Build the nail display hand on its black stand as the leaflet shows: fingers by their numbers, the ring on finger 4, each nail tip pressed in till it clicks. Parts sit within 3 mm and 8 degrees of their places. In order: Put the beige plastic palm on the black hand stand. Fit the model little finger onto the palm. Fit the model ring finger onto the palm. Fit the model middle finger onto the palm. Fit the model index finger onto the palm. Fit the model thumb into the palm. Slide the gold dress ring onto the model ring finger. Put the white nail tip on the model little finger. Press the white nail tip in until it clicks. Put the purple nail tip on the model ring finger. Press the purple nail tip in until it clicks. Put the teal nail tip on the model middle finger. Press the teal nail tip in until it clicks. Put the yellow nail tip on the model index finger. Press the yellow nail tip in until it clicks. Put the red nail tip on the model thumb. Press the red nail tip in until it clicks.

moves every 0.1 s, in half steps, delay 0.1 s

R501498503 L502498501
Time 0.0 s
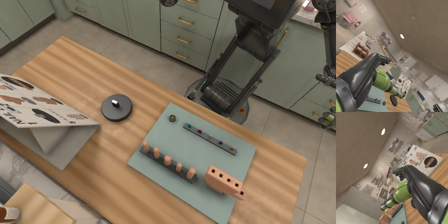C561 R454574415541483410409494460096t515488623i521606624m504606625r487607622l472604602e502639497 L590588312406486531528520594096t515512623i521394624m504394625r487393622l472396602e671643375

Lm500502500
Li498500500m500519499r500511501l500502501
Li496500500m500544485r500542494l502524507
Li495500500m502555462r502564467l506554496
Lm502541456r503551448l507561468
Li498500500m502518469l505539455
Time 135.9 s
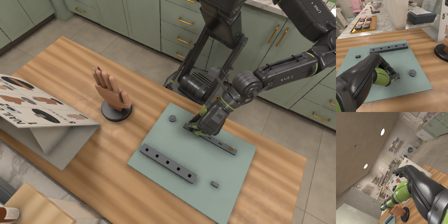C561 R412574433545483412411494456096t515488623i521606624m504606625r487607622l472604602e457639518 L520650323453585523541497591000t515462624i517450625m506456571r490460563l479460557e625599361

L493464506m500500497r500500497l500500498
L481448509
L465432514500498500500m500500497r500500497l500499498
L448420522
L437416526499498502500
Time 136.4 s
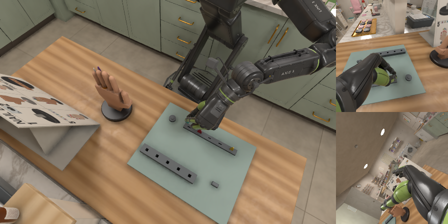C561 R413574433545483412411494456096t515488623i521606624m504606625r487607622l472604602e457639518 L516640325453585523540497592000t515462624i517450625m506456567r490460559l479460554e622598359

L432414528499498502500m500500497r500499498l500499498
L429416529499496502500e428488475
L426418530e418488477
L424422531497496501500i501507497m500499499r499498499e412488481
L421426532e406482485
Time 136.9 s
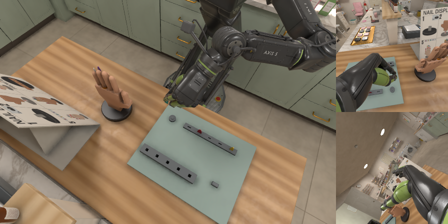C561 R412574433545483412411494456096t515488623i521606624m504606625r487607622l472604602e457639518 L497618331452585521538498593000t515462624i518450625m506456563r491459557l478459551e605597353

L419428533497496501500e403474490
L416432533497496501500
L413440534497496501500
L409452535
L411468534497496501500
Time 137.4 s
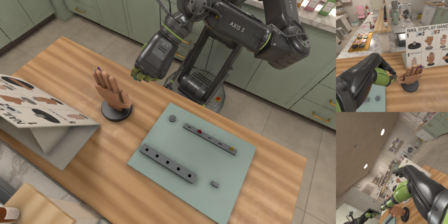C561 R412574433545483412411494456096t515488623i521606624m504606625r487607622l472604602e457639518 L474600340451585518535500594000t515462624i518451625m506455563r490458556l478459551e578590351

L419488533t502490497i500505498
L440506525
L470516512499498502500
L495516502
L503508499
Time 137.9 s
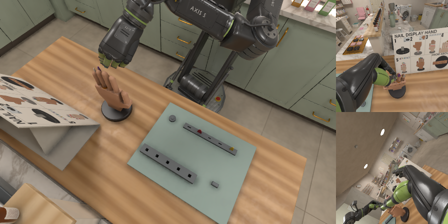C561 R412574434545483412411494456096t515488623i521606624m504606625r487607622l472604602e457639518 L456598347450585516533501595000t515463625i517451625m506455563r490458556l478459551e560588356

hold
hold
hold
hold
L504498500
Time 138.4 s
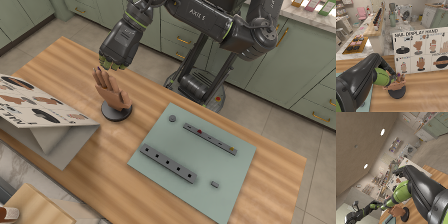C561 R412574434545483412411494456096t515488623i521606624m504606625r487607622l472604602e457639518 L455599346450585516532502595000t515463625i517451625m506455563r490458556l478459551e560589356

L507498499
hold
Lt503489496
hold
hold
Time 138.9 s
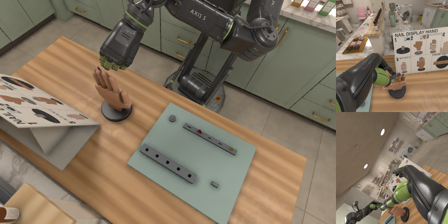C561 R412574434545483412411494456096t515488623i521606624m504606625r487607622l472604602e457639518 L456599346450585516532502595000t516463624i517451625m506455563r490458556l478459551e560589356

L503500499
L501500494501500498500
L500502491504502497500
L498502490504502497500e493488501
L498502490504500497500e495492502
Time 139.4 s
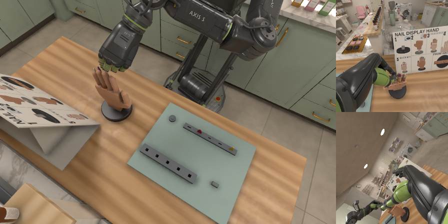C561 R412574434545483412411494456096t515488623i521606624m504606625r487607622l472604602e457639518 L455600345451585518533500594000t516463624i517451625m506455563r490458556l478459551e559589356

L500500491
L502502496
L504504500
L504506502500500500500
L504506502
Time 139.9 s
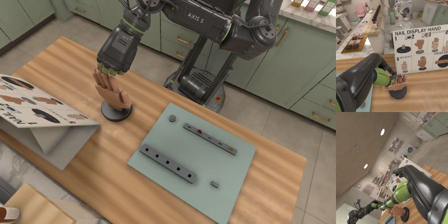C561 R412574434545483412411494456096t515488623i521606624m504606625r487607622l472604602e457639518 L455602344452586518533498594000t516463624i517451625m506455563r490458556l478459551e559588356

L504504502t501489497
L504502502
hold
hold
Lt501491497i500504499
Lt500497499i500501500
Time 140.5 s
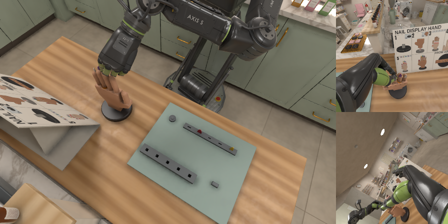C561 R412574434545483412411494456096t515488623i521606624m504606625r487607622l472604602e457639518 L455603344452586518533498594000t515463625i517451625m506455563r490458556l478459551e559589356

Lt500501500i500499500
L504500500t500504500i500498501
Lt500505500i499496501
Lt500509500i497483502m500501505r500502503l500501503
Li497480501m500502507r500502506
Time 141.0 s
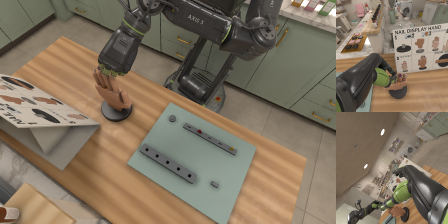C561 R412574434545483412411494456096t515488623i521606624m504606625r487607622l472604602e457639518 L455603344452586518533498594000t515466625i517450625m506455563r490458556l478459551e559589356

Lt500501500i498483498m500501508r500502506l501503504
Lt500496500i499488497m500500506r500500503l501501504
Lt500495500i500501499m500500504r500500502l501501504
Li501506501r500500502
Li501508501m500500502r500500502
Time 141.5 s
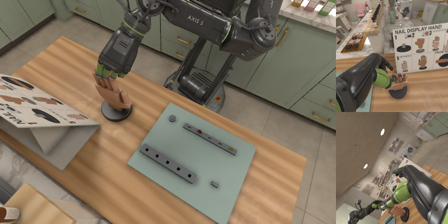C561 R412574433545483412411494456096t515488623i521606624m504606625r487607622l472604602e457639518 L455603344452586518533498594010t515469625i515431625m507457572r490460562l479461557e559589356

Lr500500502l500500502
Lr500500502
hold
L504496502502496501500
L505492504502492501500
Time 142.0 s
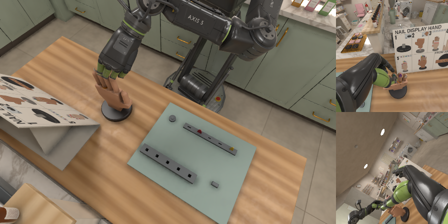C561 R412574434545483412411494456096t515488623i521606624m504606625r487607622l472604602e457639518 L455603344452586518533498594005t515468625i516439626m507457574r490460566l479461560e559589356

L505490504502490501500
L505492503500490500500
L505494503499494502500
hold
hold
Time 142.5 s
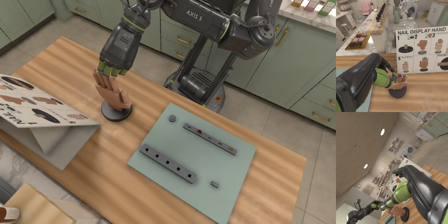C561 R412574434545483412411494456096t515488623i521606624m504606625r487607622l472604602e457639518 L455601345450585516526498597005t515468625i516439626m507457574r490460566l479461560e558588356

L504500500502498501500t500494500i500506500
hold
Lt500494500i501506500
Lt500494499i501507499
Lt500497499i501504499
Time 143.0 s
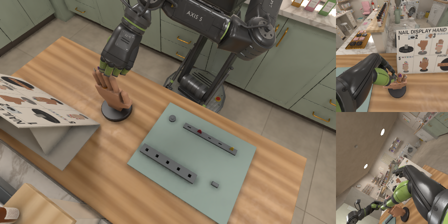C561 R412574433545483412411494456096t515488623i521606624m504606625r487607622l472604602e457639518 L455602345450585516525497597000t515462625i516444626m507457574r490460566l479461560e559588356

Lt501490496i502511496m500500499r500500499l500500499
Lt502479491i504520490m500500497r500500497l501500497
Lt504469485i506529484
Lm500500497r500500497l501499497
Lm500500497r500500497l501499497
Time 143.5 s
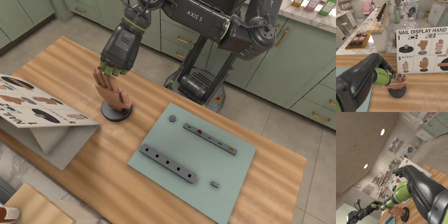C561 R412574434545483412411494456096t515488623i521606624m504606625r487607622l472604602e457639518 L455602345450585516525497597000t515459624i517448625m507456572r490460563l479461558e559588356

Lt505472486m500500497
L502502501m500500497r500500497l500500498
L503504499m500500497r500499497l500500498
L503506499
L503510499m500500497r500499498l500499498
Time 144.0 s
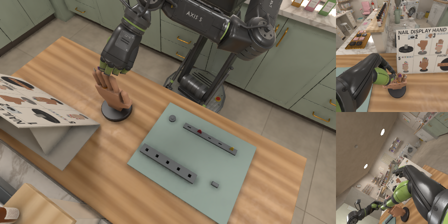C561 R412574434545483412411494456096t515488623i521606624m504606625r487607622l472604602e457639518 L455602345450585516525497597000t515458624i517448625m507456567r490460559l479460554e558589356

L503514499
L501516498
L502520496m500499498r500499499l500499499
L502524496
hold
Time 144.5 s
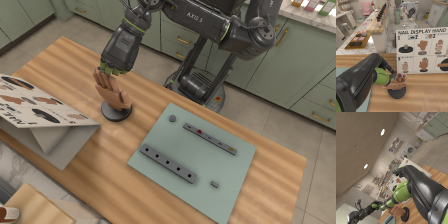C561 R412574434545483412411494456096t515488623i521606624m504606625r487607622l472604602e457639518 L455602344449585515525498597000t515458624i517448625m507456564r490459557l478459552e559589357

L503522499502500496500r499499499
L503516499
L504508502
L504502502
L505496503
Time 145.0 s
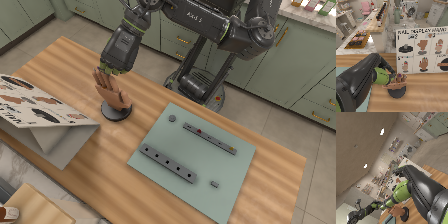C561 R412574434545483412411494456096t515488623i521606624m504606625r487607622l472604602e457639518 L455603344449585516525497597000t515458624i517448625m507455563r490457556l478458551e558589357

hold
hold
hold
hold
Lt504478490i504522489
Lt501492497i501508497
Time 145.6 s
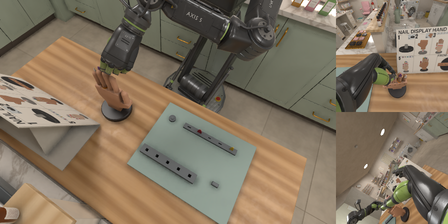C561 R412574434545483412411494456096t515488623i521606624m504606625r487607622l472604602e457639518 L455602345450585516525497597000t515458624i517448625m507455563r490457556l478458551e558589357

Lt500501500i500499500
Lt500503500i499497500
Lt500505500i499495500
Lt501507500i499492500m500500502r500500503l500501501
Lm500501507r500501504l501502505
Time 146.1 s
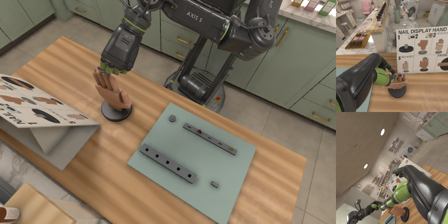C561 R412574434545483412411494456096t515488623i521606624m504606625r487607622l472604602e457639518 L455602345450585516525497597000t514462624i516445625m507455563r490457556l478458551e558589356

Lm500501505r500502507l500501504
Li500499500m500503505r500501504l500501503
Lm500501504r500499503l500500502
L502496501r500500502
L502486501l501500502
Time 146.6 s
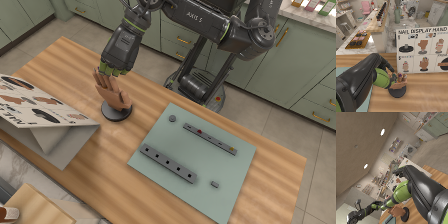C561 R412574434545483412411494456096t515488623i521606624m504606625r487607622l472604602e457639518 L455602345450585516525497597004t515467624i516438625m507458570r490459563l478460556e558589357

L507476499m499499502r500500502
L529476489500502500500r500500502l500500502
L557480478l500500502e549490481
L582490466500504500500r500501501
L596498461498504499500m500500501
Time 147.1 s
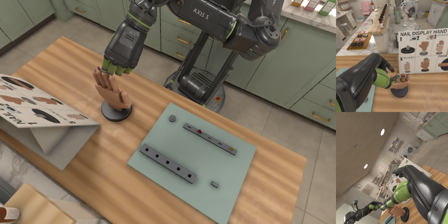C561 R412574434545483412411494456096t515488623i521606624m504606625r487607622l472604602e457639518 L461598342450585516526497597005t515468624i516438625m506457573r490459566l478460559e563587355

L599512458499504497500
L598518460501506498500
L596526461501506498500
L595532463499506497500
L592534464499506497500
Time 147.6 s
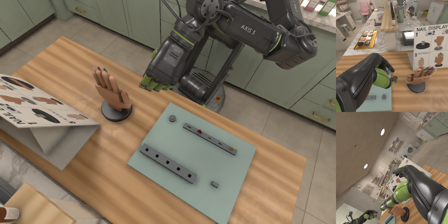C561 R412574433545483412411494456096t515488623i521606624m504606625r487607622l472604602e457639518 L486602331452586517530497595005t515468624i516438625m506457574r490460566l478460560e588591351

L591538461499506497500e592506512
L591540461e592498516
L590542463499504497500
L589544465499506497500
L588544464498506499500
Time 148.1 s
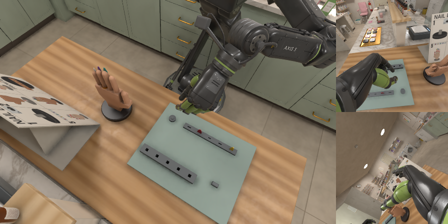C561 R412574433545483412411494456096t515488623i521606624m504606625r487607622l472604602e457639518 L510613321455587519534498594005t515468624i516438625m506457574r490460566l478460560e613592355

L588546464498504499500
L587548466499504497500
L584552467
L582556466500502500500
L580558467500504500500
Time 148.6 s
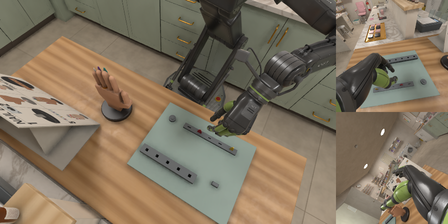C561 R413574433545483412411494456096t515488623i521606624m504606625r487607622l472604602e457639518 L533627311457588520538498592005t515468624i516438625m506457574r490460566l478460560e631590363

L578560470498504499500
L567556474
L555546477499502497500
L535534487
L514524498
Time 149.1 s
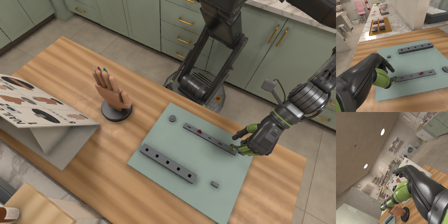C561 R413574433545483412411494456096t515488623i521606624m504606625r487607622l472604602e457639518 L552642303458588521541498591005t515468624i516438625m506457574r490460566l478460560e638587367

L504512502
hold
hold
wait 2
L498498504
L496496505
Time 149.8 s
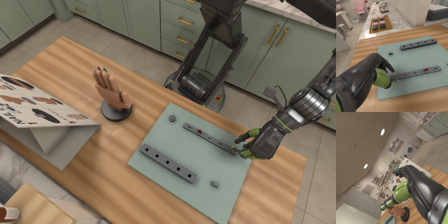C561 R413574433545483412411494456096t515488623i521606624m504606625r487607622l472604602e457639518 L554646302458589521541498591005t515468624i516438625m506457574r490460566l478460560e638588367

hold
hold
hold
L499506502
L497516501
L499522502
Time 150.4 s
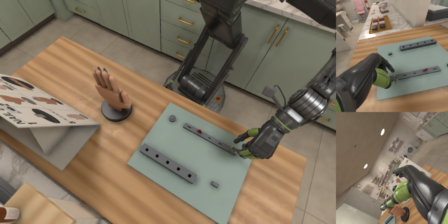C561 R413574433545483412411494456096t515488623i521606624m504606625r487607622l472604602e457639518 L553646302458589521541498591005t515468624i516438625m506457574r490460566l478460560e638588367

L500518500
L499510502
hold
hold
hold
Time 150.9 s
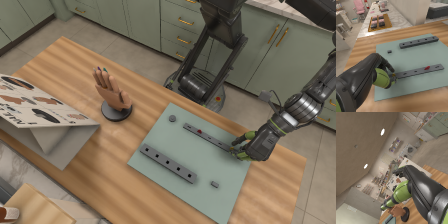C561 R413574433545483412411494456096t515488623i521606624m504606625r487607622l472604602e457639518 L553650302458588521541498591005t515468624i516438625m506457574r490460566l478460560e637590367

Lt500496500i500504500
hold
Li500505500
Lt500497500i501505500
Lt500497500i501505500
Lt500497500i501505500
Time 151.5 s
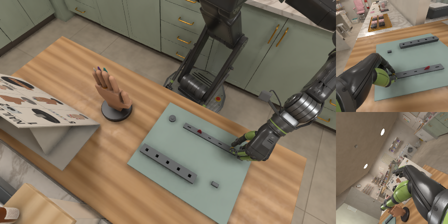C561 R413574433545483412411494456096t515488623i521606624m504606625r487607622l472604602e457639518 L553650302458589521541498591000t515463624i516445626m506457574r490460566l478460560e637590367

Lt499497501i500504500
Lt499500500i500501499
Lt500496498i500505498m500500499r500500499l501500499
Lt501492496i501508496m500500497r500500497l501500497
Lt502490496i501506497
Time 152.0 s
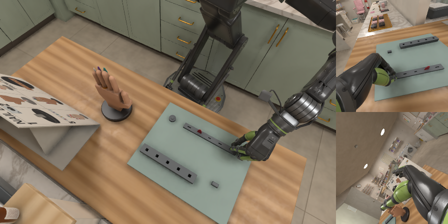C561 R413574433545483412411494456096t515488623i521606624m504606625r487607622l472604602e457639518 L553650302458589521541498591000t515463624i517450625m506457574r490460566l479460559e637590367

Li501504498m500500497r500500497
Lt502491497m500500497r500500497l501500498
Lm500500497l501499498
Lm500500497r500500497l501499498
L501492503m500500497r500500497l500500498
L501482503
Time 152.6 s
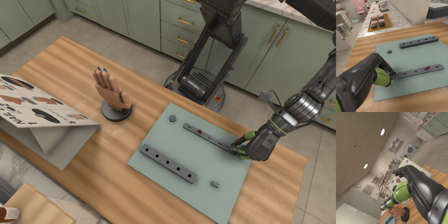C561 R413574433545483412411494456096t515488623i521606624m504606625r487607622l472604602e457639518 L553650302458589521541498591000t515463624i517450625m506457568r490460561l479460555e637590367

L493466506m500500497r500499497l500500498
L479454512497498501500
L459446521
L443440528m500499498r500499499l500499499
L429434533500498500500
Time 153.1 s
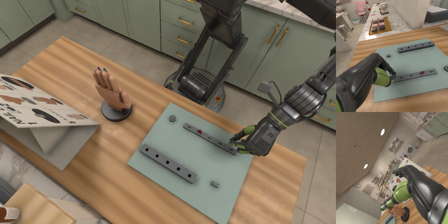C561 R413574433545483412411494456096t515488623i521606624m504606625r487607622l472604602e457639518 L549642304458589519540499592000t515463624i517451625m506457565r490459557l479460552e637588367

L424432535
L423434537499498502500i500503498m500499499r500499499l500499499e461504475
L422438539e456508475
L420440538499498502500e445514472
L420444540e437512470
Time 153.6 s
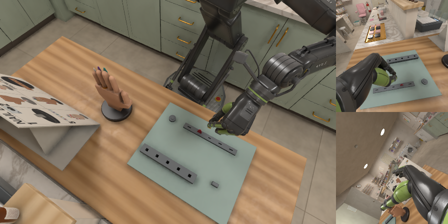C561 R412574433545483412411494456096t515488623i521606624m504606625r487607622l472604602e457639518 L529625313457589518539500592000t515463624i517451625m506455563r490458556l478458551e628590361

L417444541500498500500
L417446541498498499500
L414448542497498501500
L414450542
L417452541500498500500
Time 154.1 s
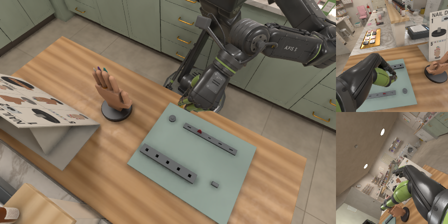C561 R412574433545483412411494456096t515488623i521606624m504606625r487607622l472604602e457639518 L506611323457589516537501593000t515463624i517451625m506455562r490458556l478458551e609593354

L415456540
L412460543497498501500
L411466544497498501500e403478499
L409474543497498501500
L409484543499498502500
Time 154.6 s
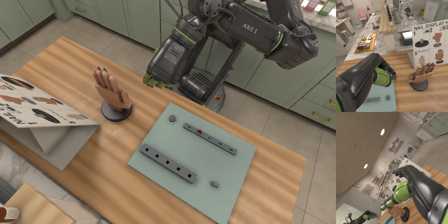C561 R412574433545483412411494456096t515488623i521606624m504606625r487607622l472604602e457639518 L483600334456589515535501594000t515463624i517451625m506455562r490458556l478458551e584590351

L414496542499498502500
L426502536
L449508525497498501500
L477514511
L496516503
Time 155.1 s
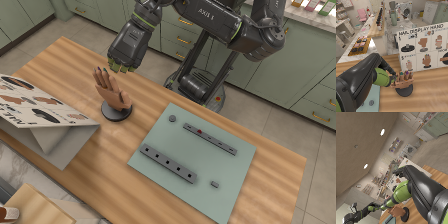C561 R412574434545483412411494456096t515488623i521606624m504606625r487607622l472604602e457639518 L461599343456589513534502594000t515463624i517451625m506455562r490458556l478458551e563588355

hold
hold
hold
hold
hold
Lt502490497i500502499r499499500
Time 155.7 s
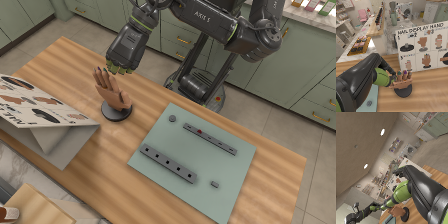C561 R412574434545483412411494456096t515488623i521606624m504606625r487607622l472604602e457639518 L460602344455588513533503594000t515463624i517451625m506455562r490458556l478458551e562589355

L505500498
L508500497
L505498498
hold
hold
L501498498504500502500
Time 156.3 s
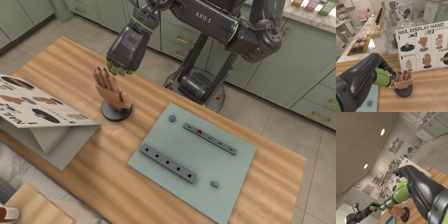C561 R412574433545483412411494456096t515488623i521606624m504606625r487607622l472604602e457639518 L461602343455588513533503594000t515463624i517450625m506455562r490457556l478458551e563589355

L500500496505498503500
L501502494507498503500
L501500494507498503500
hold
L503498499
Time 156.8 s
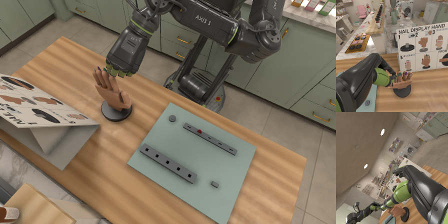C561 R412574433545483412411494456096t515488623i521606624m504606625r487607622l472604602e457639518 L460602342453587517532499595000t515462624i517450625m506455562r490457556l478458551e563590355

hold
hold
L503498499
L500500496
L498502495
L501504498
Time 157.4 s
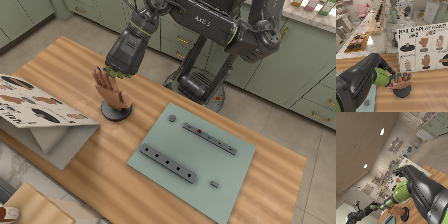C561 R412574433545483412411494456096t515488623i521606624m504606625r487607622l472604602e457639518 L460602341453587517532499595000t515462624i517450625m506455562r490457556l478458551e563590355

L503504499
L504504500
L504504502
L504504502e503498499
L504504502
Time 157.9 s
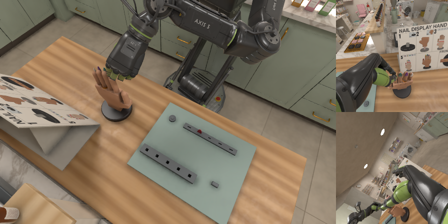C561 R412574433545483412411494456096t515488623i521606624m504606625r487607622l472604602e457639518 L460604341453587517532499595000t515462624i517450625m506455562r490457556l478458551e563591355

hold
hold
hold
Lt501495499i500501500
Lt500501500i500499500
